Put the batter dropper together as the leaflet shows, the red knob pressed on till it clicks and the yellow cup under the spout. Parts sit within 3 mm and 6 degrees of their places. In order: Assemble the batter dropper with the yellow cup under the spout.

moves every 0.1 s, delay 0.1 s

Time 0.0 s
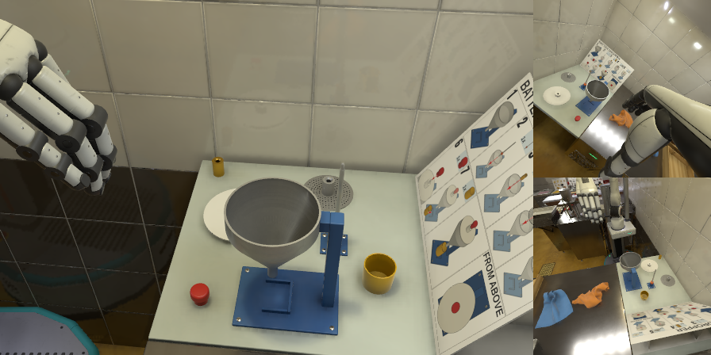C542 R438586361500600500600500498136t521485675i530648677m506649678r482650673l460647646e324538419

hold
B502497500
B507489500
R500500499 B513477500
B520467500
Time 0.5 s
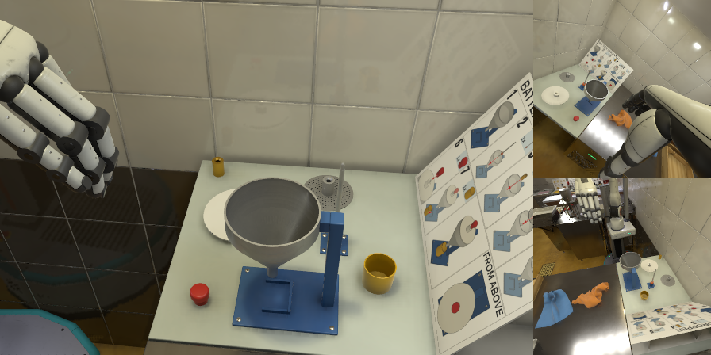C542 R440585357500600500600500498136t521484675i530648677m506649678r482650673l460647646e326538414

B525458500
B529452501
B531448501
B532446500
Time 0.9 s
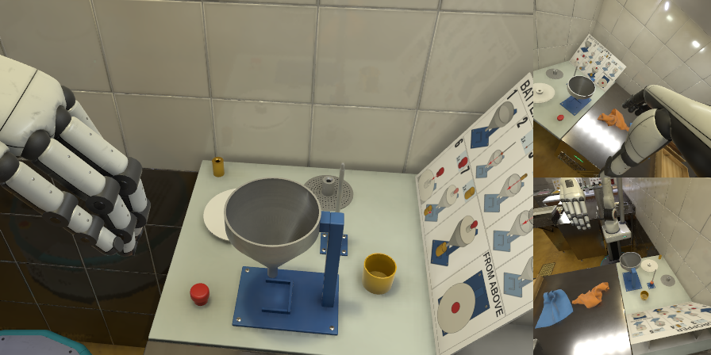C542 R452585336500600500600500498136t521484675i530648677m506649678r482650673l460647646e338538393

B531447500
B529451500
B525458500
B521465501
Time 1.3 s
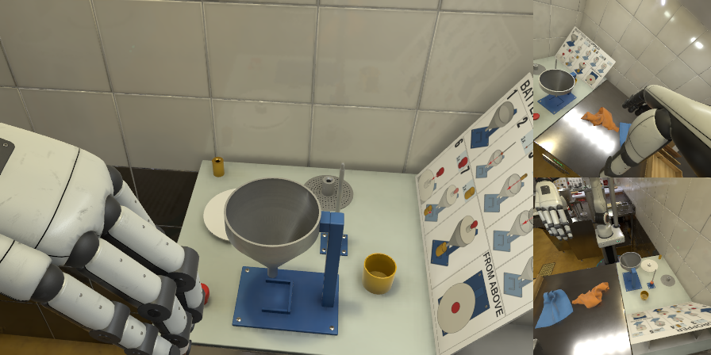C542 R465586313500600501600500498136t521484675i530648677m506649678r482650673l460647646e350538371

B515475501
B508485500
hold
hold
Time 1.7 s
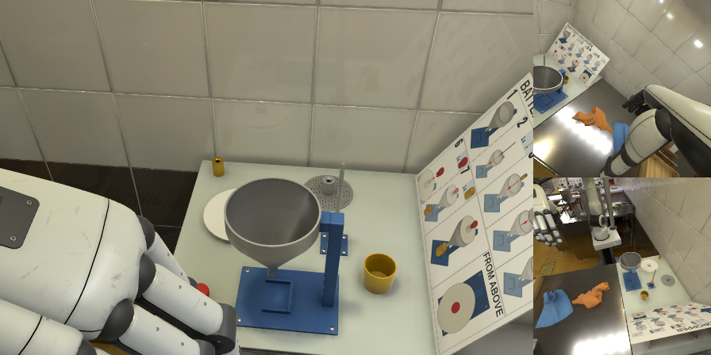C542 R469586306500600501600500498136t521484675i530648677m506649678r482650673l460647646e354538364

hold
hold
hold
hold
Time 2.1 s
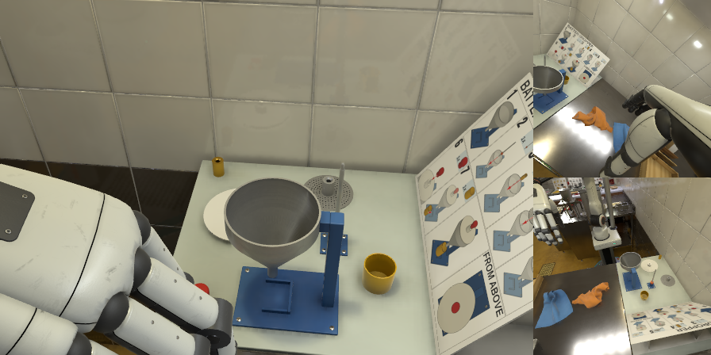C542 R469586307500600500600500498136t521484675i530648677m506649678r482650673l460647646e354538364

R503502507t500502501i500498501m500498500r500498500l500499501
R508506515500499500500t500507501i500493501m500492500r500492500l500495503
R514511527500498500500t500511501i500488501m500488500r500488500l500492504
R519515536500498500500t500514501i500491500m500488500r500488500
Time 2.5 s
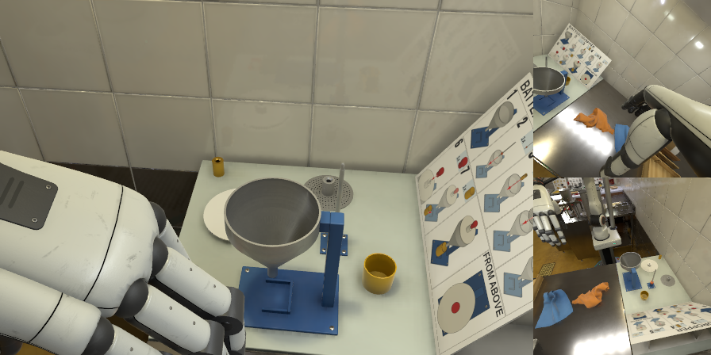C542 R473589315499600500600501500123t521494677i530636680m506639678r482639673l460640649e353538364

R522516542500497499500t500512500m500488500r500488500l501493503
R523517544500497499500t500512500i500494499m500488500r500488500
R524518545500497499500t500511500i500491500m500488500r500488500l500495502
R524518544500497499500t500512500i500490500m500488500r500488500l500492503
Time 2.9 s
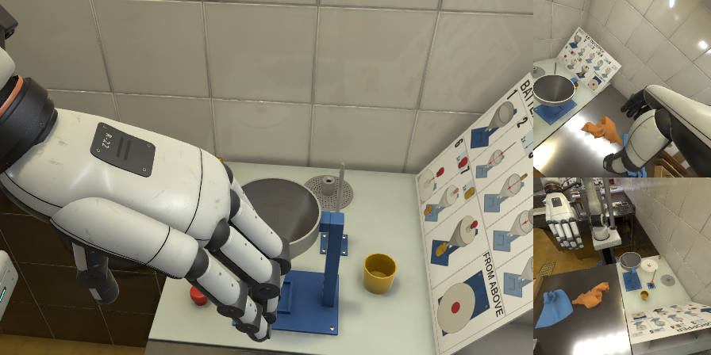C542 R483596332499600499600501503099t522508677i530629678m506626678r482626673l461635652e354537362

R524517544501497499500t500511500i500490500m500488500r500488500l500488503
R524518544501497499500t500510500i500490500m500488500r500488500l500485502
R523518544501497499500t500509500i500490500m500488500r500488500l500485501
R523518545t500509500i500489500m500488500r500488500l500487500
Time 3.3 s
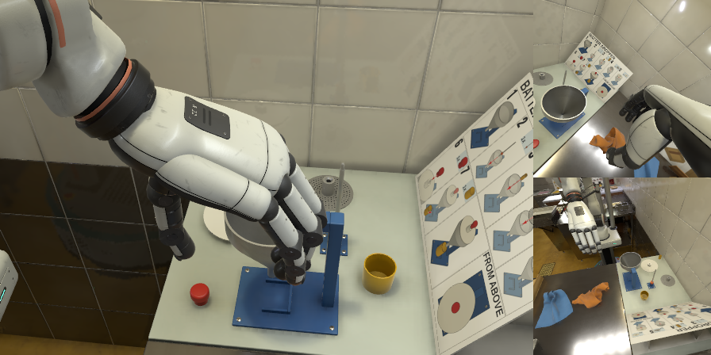C542 R495605353498600499600502508068t522522677i530615679m506608678r482608673l461615655e359537360

R524517544501498498500t500509500i500489500m500488500r500488500l500487500
R524518544501497498500t500509500i500487500m500488500r500488500l500488500
R524518544501497499500t500509500i500487500m500488500r500488500l500487500
R523517543501497499500t500510500i500486500m500488500r500489500l500488500
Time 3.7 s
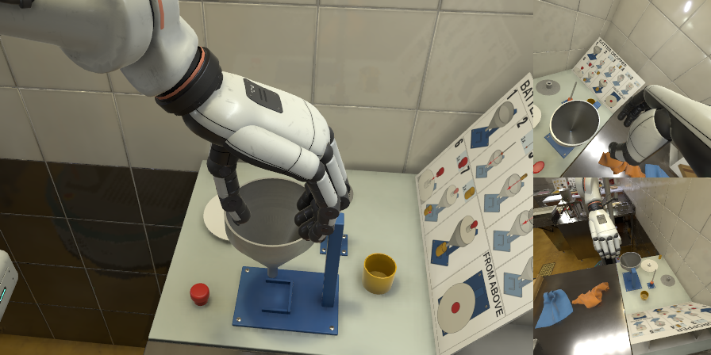C542 R504612370499600499599501511045t521532677i530600679m506595678r482595673l461601655e369538360

R524517544501497498500t500511500i500486500m500495500r500495500l500490500
R524518544501497498500t500511500i500493500m500496500r500496500
R524518544501497499500t500502499i500496499
R524517543501497499500t501512496i500492497m500495498
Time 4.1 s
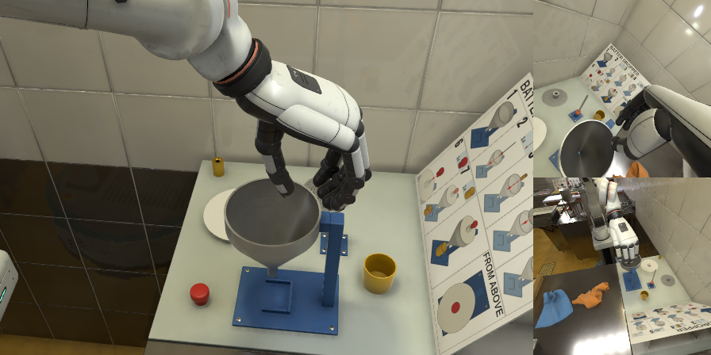C542 R516620389499600499599501516023t522544677i530588678m506587678r482588673l460591655e383540363

R523517543t500501500i500498500m500499500
R523517543501498498500t500509498i500496499m500498499
R523516542501497498500t501513496i500494498m500497499
R522515539501497499500t499498501i500502500m500501500
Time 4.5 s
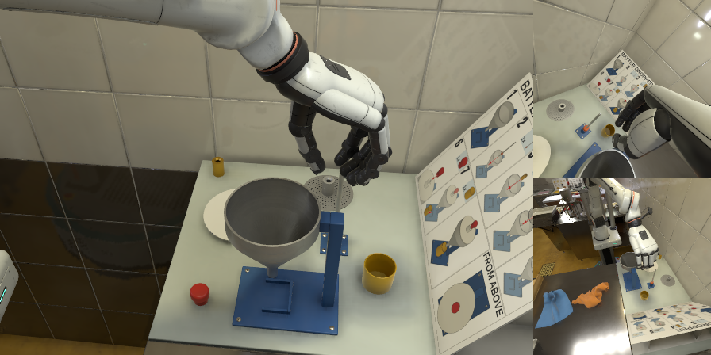C542 R526628408499600499598501520009t522553674i530582676m506584677r482587673l460591655e396546370

R516512530501498499500t500496502i500502501m500501501
R510507518t500500501i500499500m500499500
R504502507t500496502i500502501m500501501
Rt499496501
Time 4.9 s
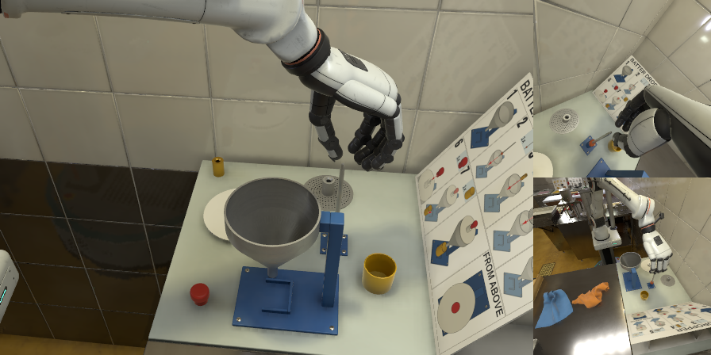C542 R532632418499600499598501522010t522552675i530582677m506584677r482587673l460591655e403550374

hold
Rt500498500m500501500
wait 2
R499498498
hold
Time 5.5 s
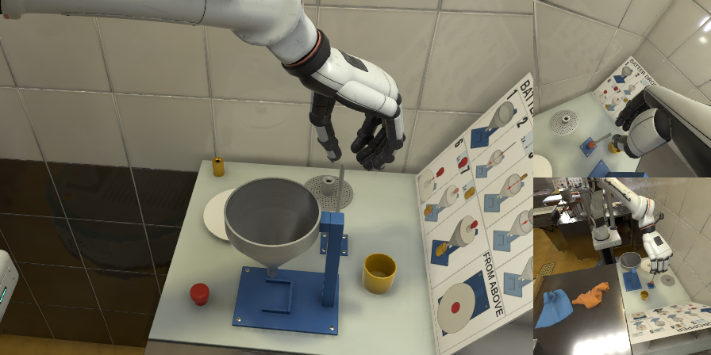C542 R532632418500600500598500522018t521547676i530586678m506586678r482587673l460591655e403550374

R499498498
hold
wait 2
R498504500
R497511501
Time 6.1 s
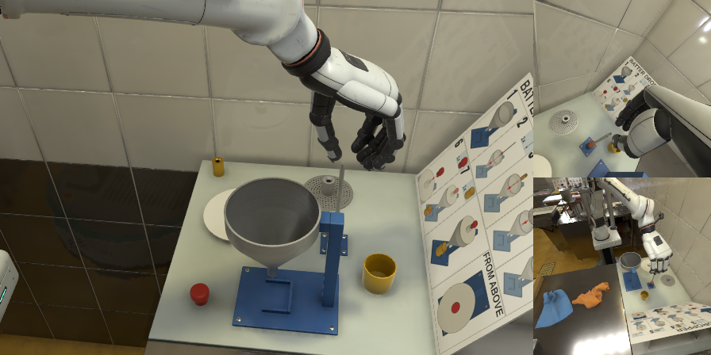C542 R531633418500600500598500522018t521547676i530586678m506586678r482587673l460591655e403550374

R497520501
R498524500t500502500i500497500m500497500r500497500l500497500
R499520499t500505500i500495500m500495500r500495500l500495500
R499512499i500495500m500495500r500495500l501495500
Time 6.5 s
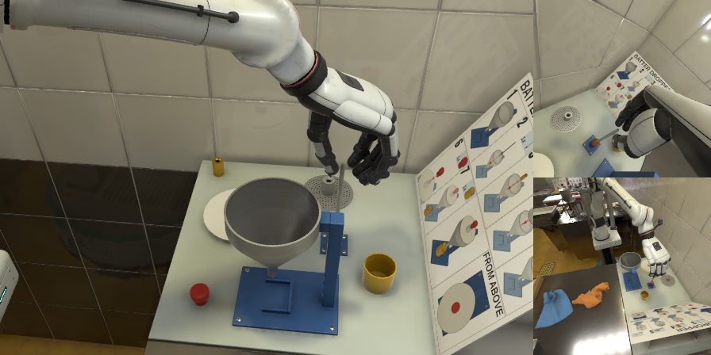C542 R531642418500600499598500522014t521548676i530583678m506584678r482584673l460588655e404551374

R498505499t500504500i500494500m500495500r500495500l501495500
Rt500504500i500495500m500495500r500495500l500495500
Rt500504500i500494500m500495500r500495500l500495500
Rt500499500i500499500m500494500r500494500l500495500
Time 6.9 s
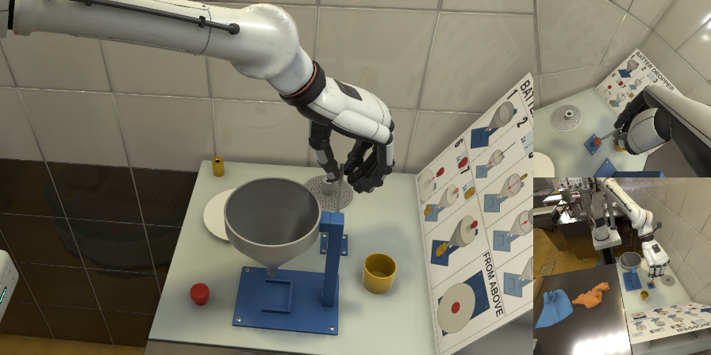C542 R531643418500600500598500522004t521553677i530578679m506577678r482578673l461581655e404551374

Rt500502499i500497499m500500499r500494500l500494500
Rt501506498i500496498m500500499l500495500
Rt501511497i500494498
hold
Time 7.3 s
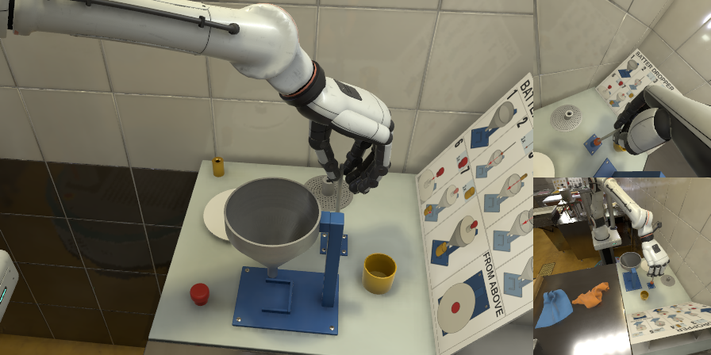C542 R531643418500600500598500522001t521554676i530578679m506576677r482572673l461575655e404551374

Ri499493498m500499500r500499500l500499500
Rm500498499
R499497499i499492497
R499491499r500499500l500499500
R499482499
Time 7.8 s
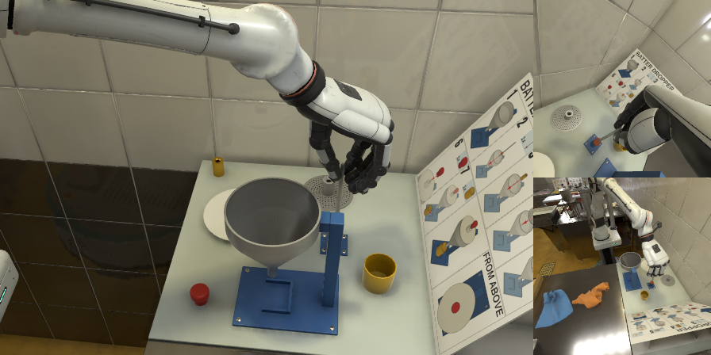C542 R531642418500600500598500521000t521555676i530578679m506574676r482571673l461574655e404551374

R499472499
R499465499
R499457499
R499451499
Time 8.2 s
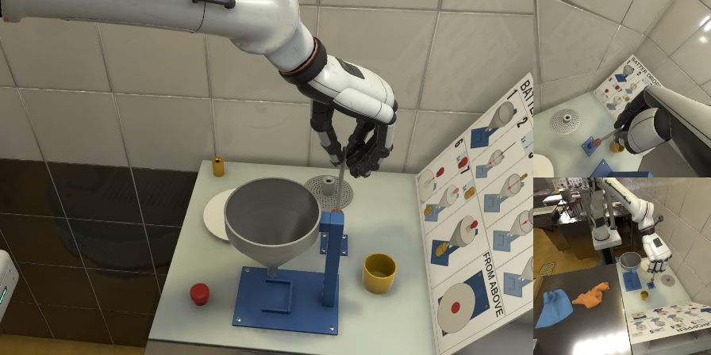C542 R531631418500600500598500522000t521555676i530578678m506574676r482571673l460574655e402549374

R499446499
R498445498
R498445498
R497446497
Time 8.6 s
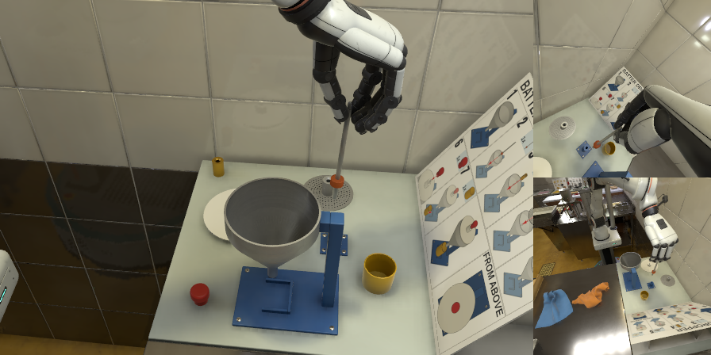C542 R531608418500600500598500521000t521555676i530578678m506574676r482571673l461574655e401548373

R493448493t503509497i499492497
R487451487
R479459478
R471468469
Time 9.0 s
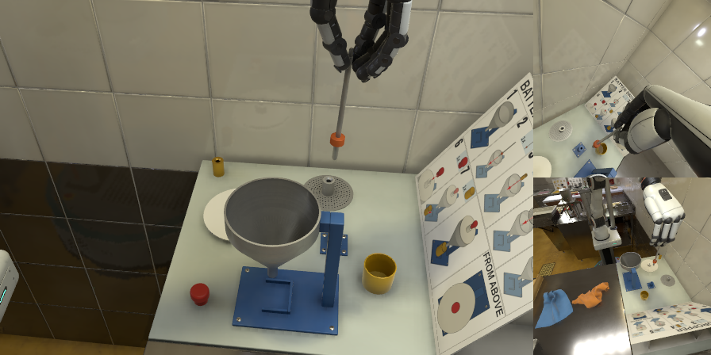C542 R527586415501600500598499522000t521555676i530578679m506574676r482571673l461574655e398547371

R465482464
R463495463
R465510464
R468522466t503508498i499491497
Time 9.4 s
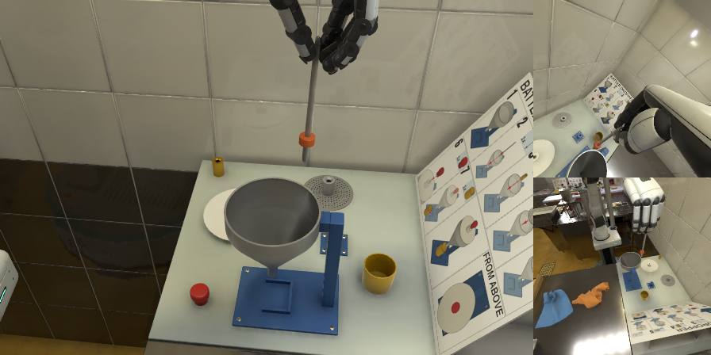C542 R513580400501600500598499522000t521555676i530578679m506574676r482571673l461574655e379540364

R474535474
R482543482
R490548490
R496547496
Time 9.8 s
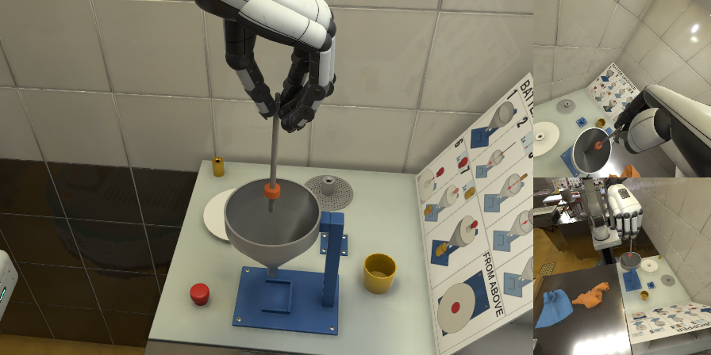C542 R503597390501600500598499522000t522555676i529578679m506574676r482571673l461573655e368538361

R498536498
R499522499
R499509499
hold
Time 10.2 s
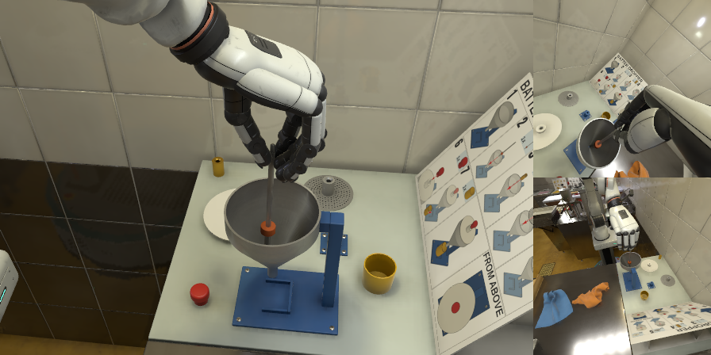C542 R502611390500600500598500522000t522555676i529578679m506574676r482571673l461573655e369538361

hold
hold
R499505499501500499500
R499514498502500498500
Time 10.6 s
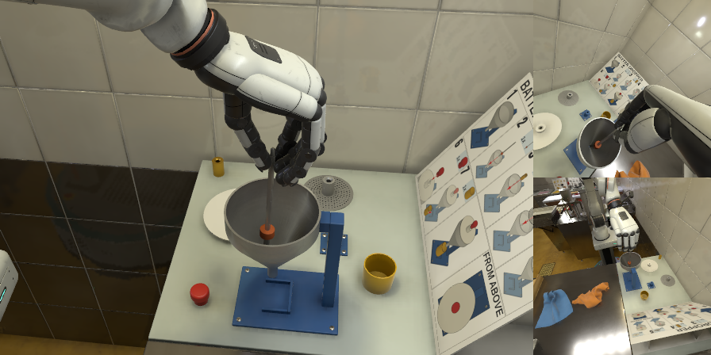C542 R502612390501600500598499522000t522555676i529578679m506574676r482571673l461573655e368538361

R499522497502500497500
R499526497502500496500
R499526498
R499523499t501508498
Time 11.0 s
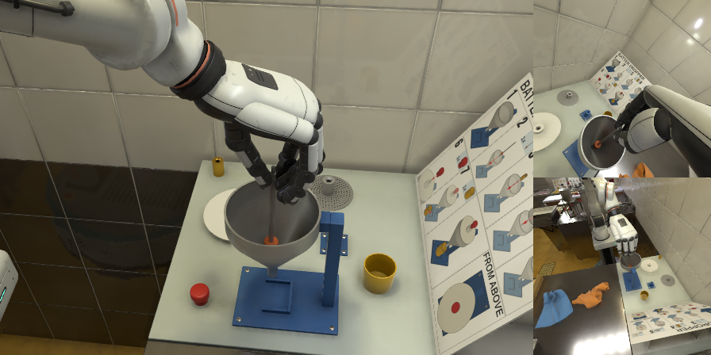C542 R502623389505600503598495522000t522555676i529578679m506574676r482571673l461573655e368538361

R499518499
R499512500
R499505499
hold
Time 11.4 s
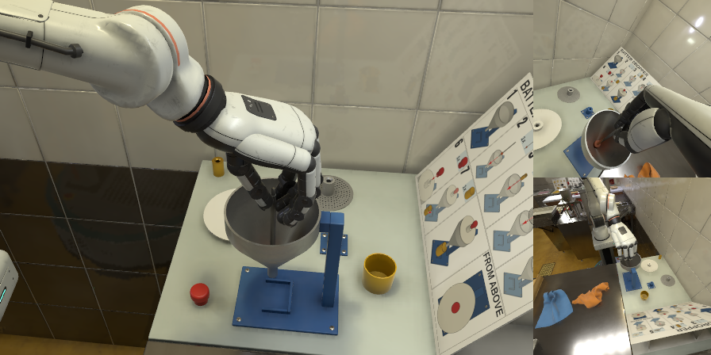C542 R503628389505600503598495521000t521555676i529578679m506574676r482571673l461573655e369538361

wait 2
R499501500t502505499i500495499m500501501
Rt501489503i501513503m500512504r501496496l501499499
Rt501470504i503537504m500528506r504481475l508488490
Rt497441501i503555501m502555504r505478445l514476465
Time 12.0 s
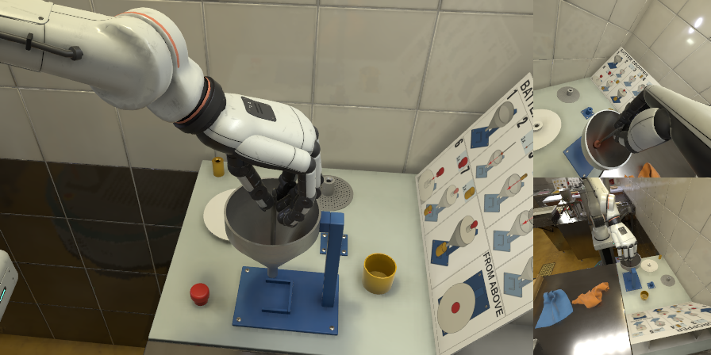C542 R502629389505600503598495521025t522544679i531593682m506587680r484562665l463570652e369538361

Rt500448498i503553496m503554499r502491435l511482442
Rt500460494m503536497r499507453l501498447
Ri501515497m502518497r498509479l498504470
R499499499i500506498m501511497l500503491
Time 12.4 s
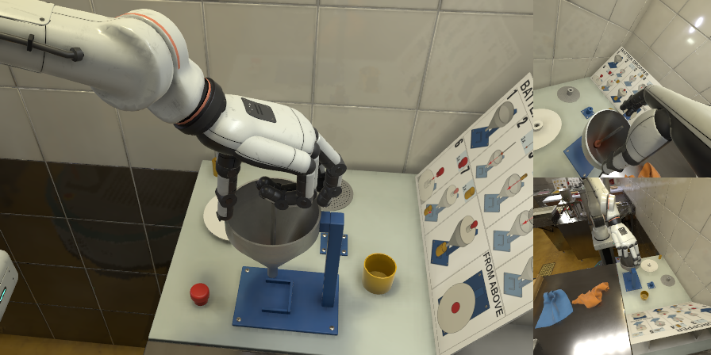C542 R502629389505600503598495521135t521487676i534646678m509641680r486556597l470555590e369538361

Rm500508498r500501498l500500497
Rr500501498
Rl500500498
Rl500500498
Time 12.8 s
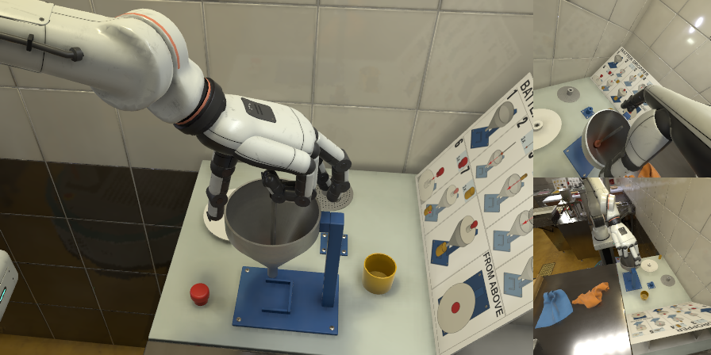C542 R502629389505600503598495521136t521485675i533645678m509649678r486557594l470555586e369538361

Rl500501498
hold
R499493499
R499485500t500507502i500501500m500498500
R497479506t500513502i500495500m500493500
R493479515501500499500t500517501i500490500m500488500
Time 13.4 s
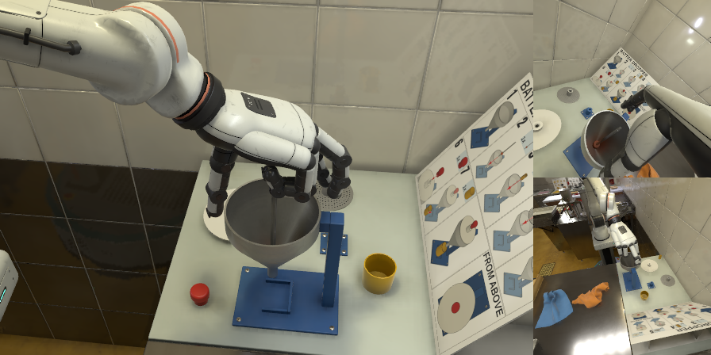C542 R502625389505600503598495521136t521488676i533645678m509648678r486557594l470556585e367538361

R489495526502499499500t500512500i500490499m500488500
R486514535502499498500t500510499i501490499m500488500
R485527539502500498500t500511500i501489500m500488500
R484528540503500498500t500515500i500487500m500488500
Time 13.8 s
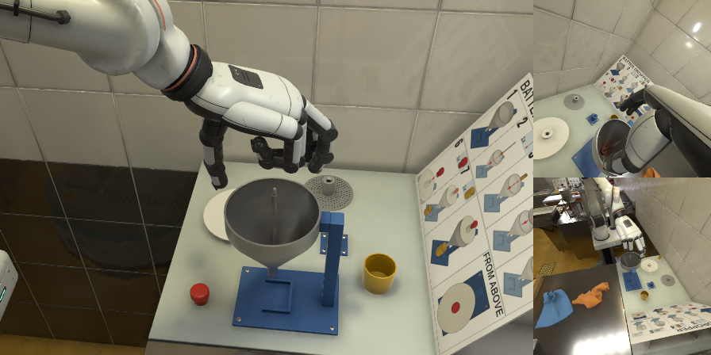C542 R498626402507600505597492522105t521505676i534631678m509632678r486557594l470556585e365537362

R484529541503499498500t500514500i500487500m500488500
R485528540503499498500t500511500i500488500m500488500
R485526538503500498500t500509500i500488500m500488500
R485525536503500498500t500508500i500488500m500488500
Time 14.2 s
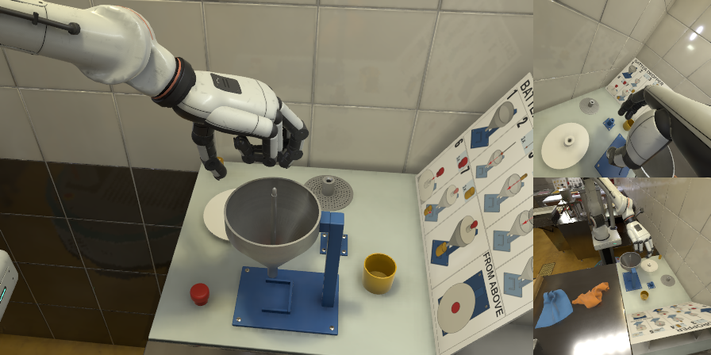C542 R492638420510599508597489522072t521522676i534614678m509616678r486557594l470556585e368538364

R486524534503499498500t500508500i500488500m500488500
R488522532503499498500t500508500i500488500m500488500
R488521530503500498500t500509500i500488500m500488500
R489519529503500498500t500509500i500495500m500489500
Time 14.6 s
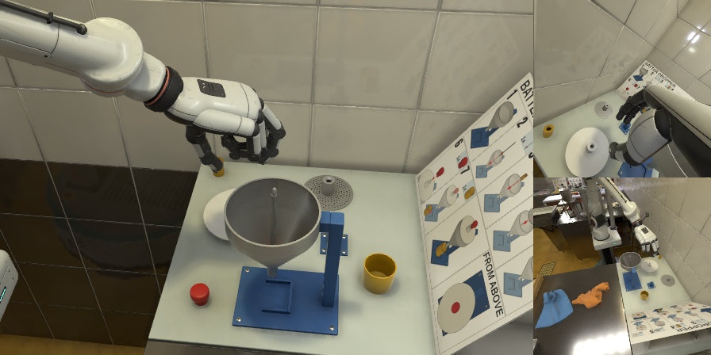C542 R486650437513598511596485522043t521533677i534597678m509599678r486557594l470556585e372539368

R489520529503500498500t500508500i500495500m500495500
R488521530503500498500t500503500m500497500
R487523534504500498500t500499500i500499500
R486524538504500498500t500502499i500498499m500497499r500500499l500500499
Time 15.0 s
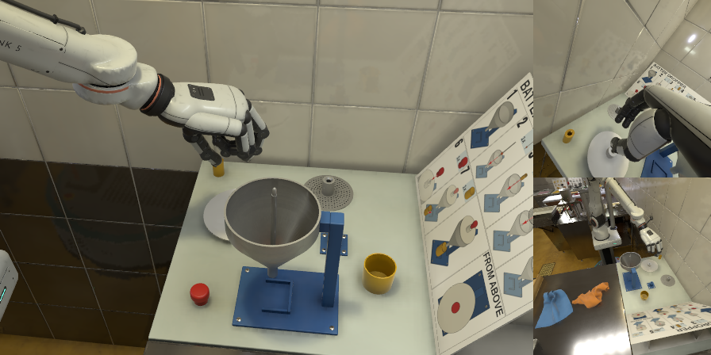C542 R482658449515598514596482522032t521540677i534592678m509593678r486557594l470556585e378541376

R486524539503500498500t500502500i500499500m500499500r500500501l501500500
R486522536503499498500t500503500m500499500r500500499
R490517526503499498500t501505499i499498500m500498499r500500497l501500497
R494510515t500500501i500501500m500501500r500500501l500499500
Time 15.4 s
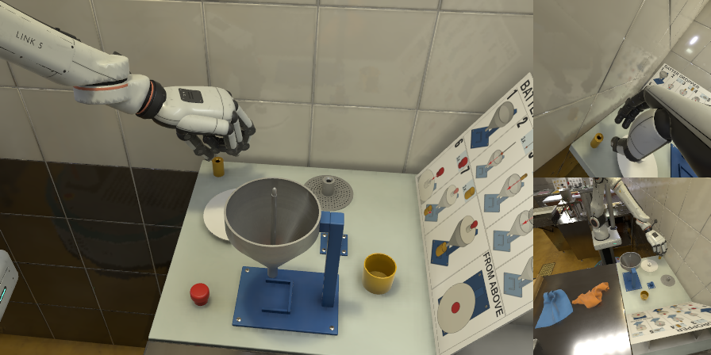C542 R476669466518597517595479522028t521541676i534591678m509591678r486557593l470556585e384545386

R497503506t500499500i500501500m500501500r500500501l500500501
Rr500500502
hold
hold
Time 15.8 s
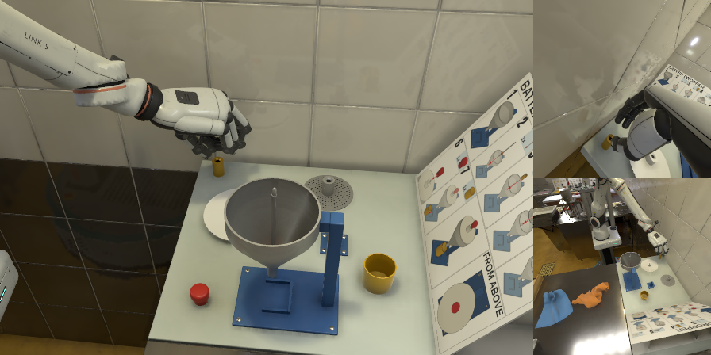C542 R476671468518597518595478522029t521541676i534592678m509592677r486557594l470555585e384545388

R498504501
R497510502
R497518502
R498523501t500502500i500498500m500498500
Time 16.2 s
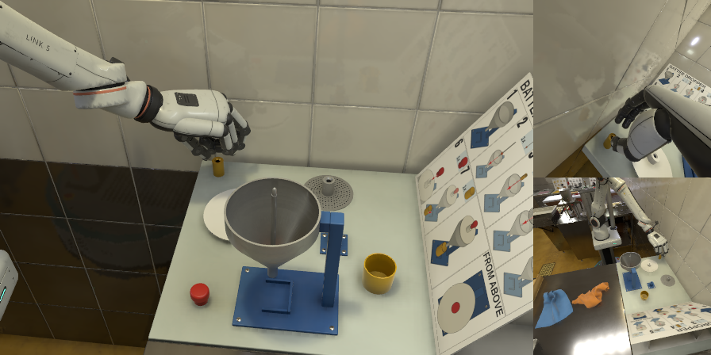C542 R475675469518597518595478522029t521541676i534592678m509592677r486557594l470555585e386547390

R499520500501500499500t500504500i500495500m500496500
R499512500
R499505499t500499500i500495500m500496500
Ri500495500m500496500
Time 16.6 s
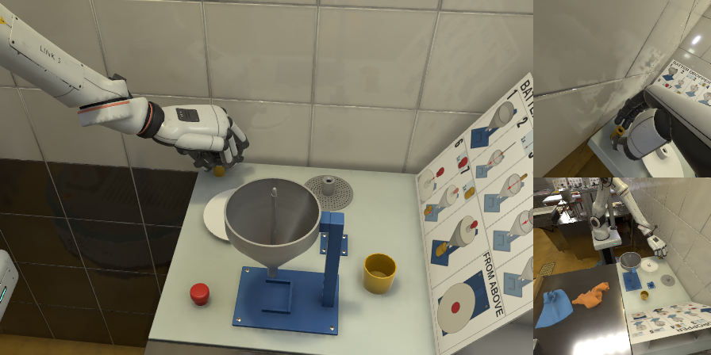C542 R475682470519596519595477522022t522544676i534587678m509588677r486557594l470555585e389549394

Ri500495500m500496500
Ri500495500m500496500
Ri500501500m500496500
Ri500501499m500496500
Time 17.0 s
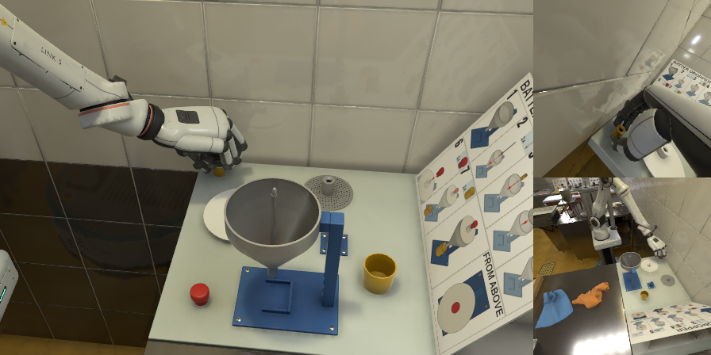C542 R475682470519596519595477522019t521542676i534582678m509583678r486557594l470555585e389549394

Ri500502500m500495500
Rt500505499i500496499m500499499r500500499l500500499
Rt501509498i499494499m500498498r500500496l501500496
Rt500508498i499495499m500499498
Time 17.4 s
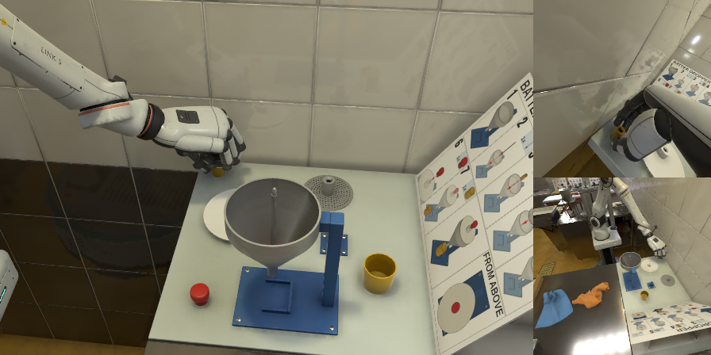C542 R475682470519596519595477522018t522542676i534582678m509581678r486557593l470555584e389549394

R499498499t500508499m500497499r500500496l501501496
R499490499t500509499i499496499m500496499r500500496l501501496
R500480499t501509498i499495498m500496498r500500496
R500464499t501510497r500501496l500501497
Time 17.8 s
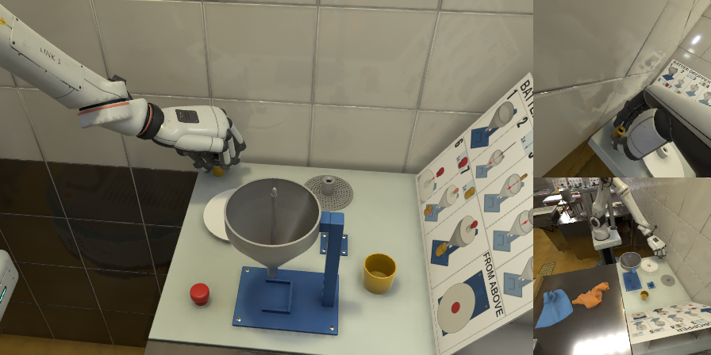C542 R475680470519596519595477522016t521544677i533581678m509581678r486557587l470556579e387548392

R499452498t501511497i499494499m499495498r500501496l500501497
R499445497t501513496i499494498r500501496l500501497
R500444495t501514496m500495498r499501496l500501497
R502445491499499501500t501515496i499492497m500493497l500501497
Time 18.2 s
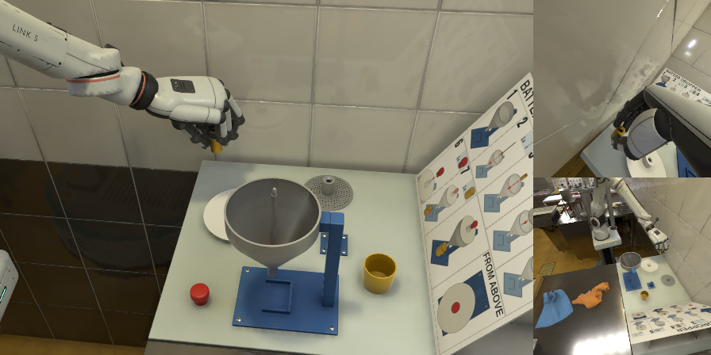C542 R475659469519596519595477521015t521544676i533580678m508580677r486558583l470558575e377542381

R504447485499497501500i499492498r499502498l500501498
R506453479499496501500
R508460474500495500500
R509469473500495500500t502515496r500502499
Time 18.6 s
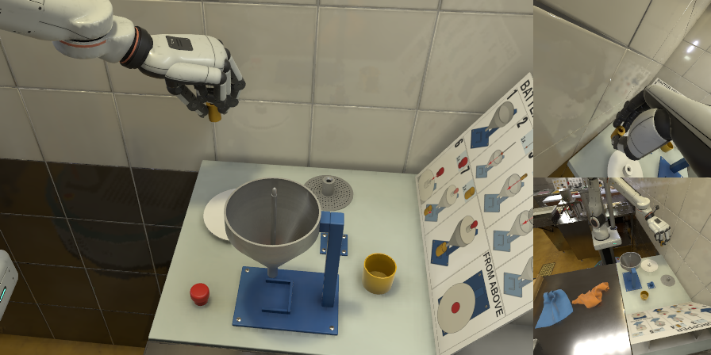C542 R477638462518596520594477526014t521544676i534579678m509580677r486559580l469559573e369538369

R509477473500495500500
R509483474499496501500
R508484475499496501500
R508486475500495500500
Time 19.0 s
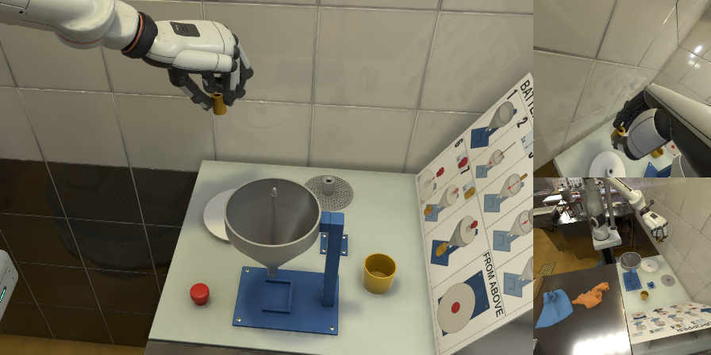C542 R481629451516597520592478532014t521544676i534579678m509580677r486561580l469559572e364537363

R507490475500495500500
R507493476500496500500
R508492476500496500500
R508493474500495500500
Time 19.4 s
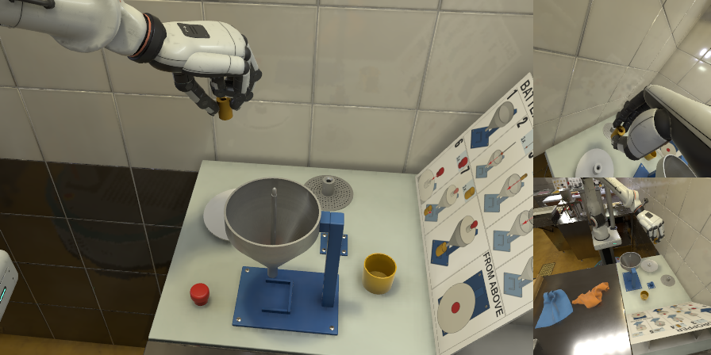C542 R484624441515596522590477538014t521544676i534579678m509580677r486561580l469559572e361537361

R509493471500495500500
R510493470500494500500
R511492468500494500500
R514491460500493500500
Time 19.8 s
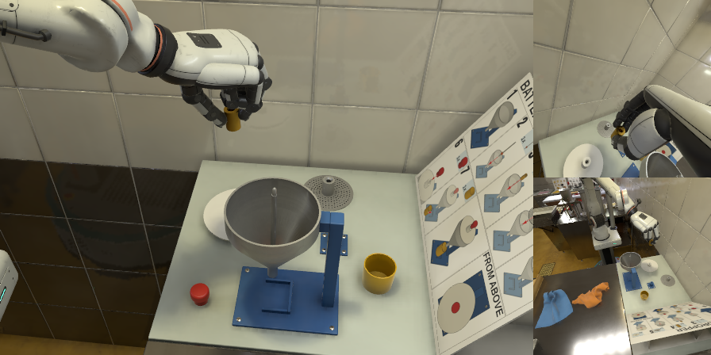C542 R489621427513596523586477546014t521544676i534579678m509580677r486561580l469559572e361537360

R517489451499491500500
R518488448499490500500m500494498
R519489447500490500500
R518490448500491500500
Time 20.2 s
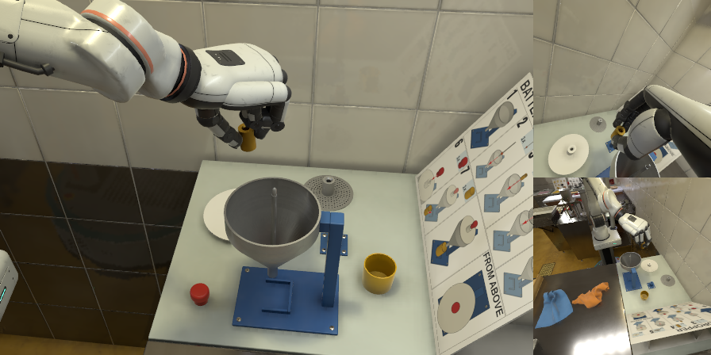C542 R495617408511596525579477556014t521544676i534579678m509580678r486561580l469559572e367538360

R516491452499491501500
R512493465499493501500
R508496477499496501500
R502499489
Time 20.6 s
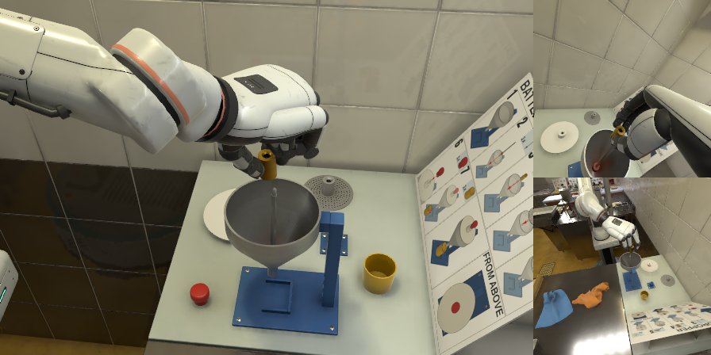C542 R502614391508596526572476565014t521544676i534579678m509580678r486561580l469559572e376539358

hold
hold
R499499500
hold
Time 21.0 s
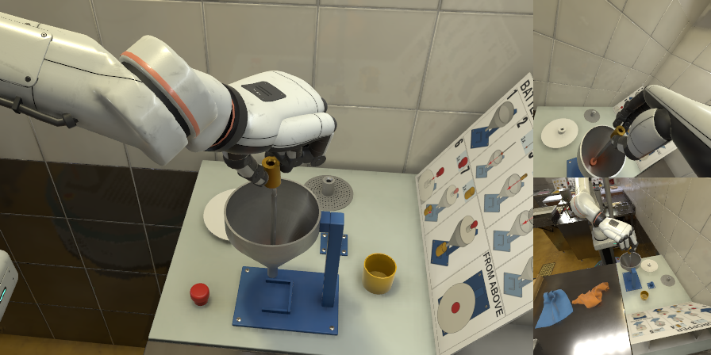C542 R502614389507596526572477566014t521544676i534579678m509580678r486561580l469559572e376539358

hold
R499499501
hold
hold
